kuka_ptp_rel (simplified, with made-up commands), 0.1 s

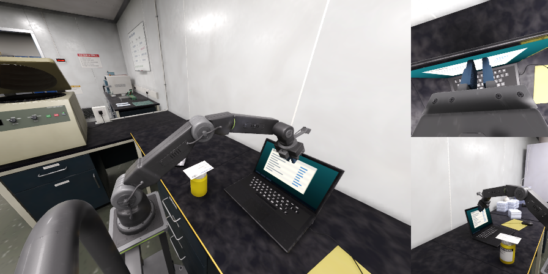R joints 9 49 53 1 44 -12, 665 -158 202, 56 -9 -82, 1 -99 11, 15. Camera 64 -420 567, 44 78 -44, 87 -49 0

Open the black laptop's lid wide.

PTP_REL {A1 0.02, A2 0.17, A3 -0.34, A4 0.02, A5 0.16, A6 -0.03}
